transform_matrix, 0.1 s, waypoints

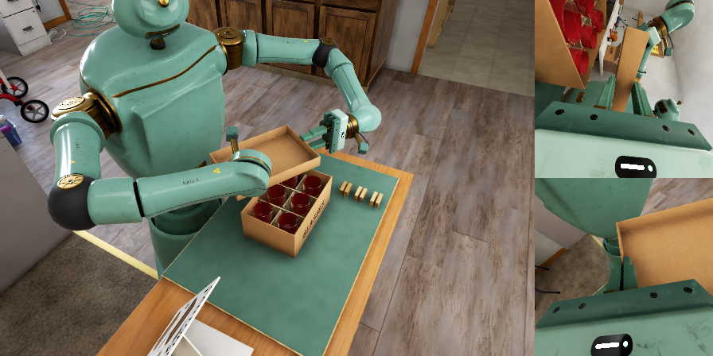R 384 -88 184, -72 27 -64, 36 93 0, 2. L 468 135 178, -36 -93 1, 1 1 100, 29. Base. Camera 868 -468 759, -48 53 -70, 77 64 -4
right matrix: -0.599 0.358 -0.717 0.384 0.229 0.934 0.275 -0.088 0.768 0.001 -0.641 0.184; gripper: 0.002
left matrix: 0.935 0.005 -0.355 0.468 -0.355 0.009 -0.935 0.135 -0.001 1.000 0.011 0.178; gripper: 0.029
base: 0.000 0.000 0.000

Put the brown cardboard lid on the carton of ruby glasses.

right matrix: -0.597 0.364 -0.715 0.385 0.232 0.931 0.281 -0.088 0.768 0.002 -0.641 0.185; gripper: 0.024
left matrix: 0.935 0.005 -0.354 0.467 -0.354 0.010 -0.935 0.135 -0.001 1.000 0.011 0.179; gripper: 0.020
base: 0.000 0.000 0.001
